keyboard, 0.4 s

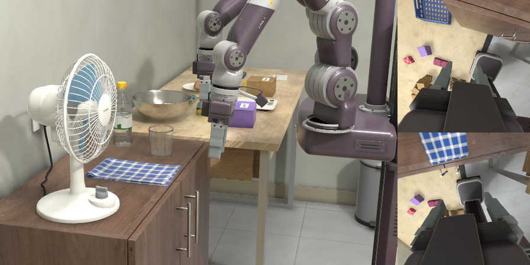R 35 424 1773, 0 100 0, 24 0 97, 94. L 49 458 1419, -11 99 -5, 17 7 98, 54. Camera 648, 0 28 96, 100 -1 0

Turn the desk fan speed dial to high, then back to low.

R> d16 r4 w33 L> a45 f19 w27 k2 q9 j19 x6
